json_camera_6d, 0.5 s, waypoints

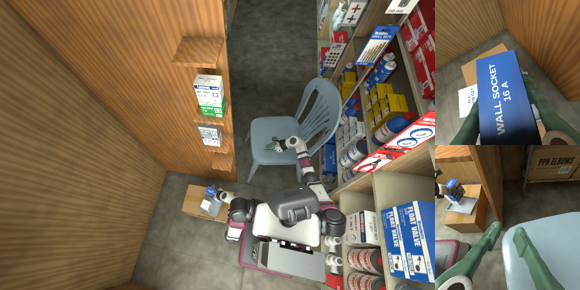R 340 24 1379, -66 21 72, 41 -70 58, 22. L -42 359 1500, -52 6 85, 50 -79 36, 49. Camera 1888, -11 -46 -88
{"right": {"position": [0.340, 0.024, 1.379], "rotation": [-0.625, -0.681, -0.382, 0.410, -0.703, 0.582], "gripper": 0.022}, "left": {"position": [-0.042, 0.359, 1.500], "rotation": [-0.693, -0.611, -0.382, 0.499, -0.790, 0.356], "gripper": 0.049}}

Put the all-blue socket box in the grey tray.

{"right": {"position": [0.340, 0.024, 1.379], "rotation": [-0.625, -0.681, -0.382, 0.409, -0.703, 0.582], "gripper": 0.022}, "left": {"position": [-0.031, 0.397, 1.572], "rotation": [-0.695, -0.610, -0.381, 0.500, -0.790, 0.355], "gripper": 0.047}}
